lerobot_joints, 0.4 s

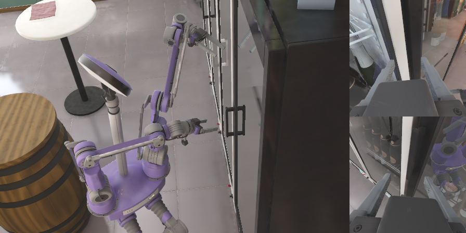R joints -73 -2 91 19 31 -37, 115 415 1000, -2 87 -50, 100 3 1, 70. L joints 126 17 39 82 113 -90, 40 552 1346, 91 23 -34, 25 -97 0, 56. Torso joints 103. Camera 1251 -474 2464, -62 38 -69, 60 79 -11
{"right_j1.pos": -72.8, "right_j2.pos": -2.2, "right_j3.pos": 90.6, "right_j4.pos": 18.9, "right_j5.pos": 31.3, "right_j6.pos": -37.0, "right_grip.pos": 88, "left_j1.pos": 126.4, "left_j2.pos": 17.0, "left_j3.pos": 38.7, "left_j4.pos": 81.6, "left_j5.pos": 112.7, "left_j6.pos": -89.9, "left_grip.pos": 70, "t1.pos": 102.7}

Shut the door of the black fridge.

{"done": true}
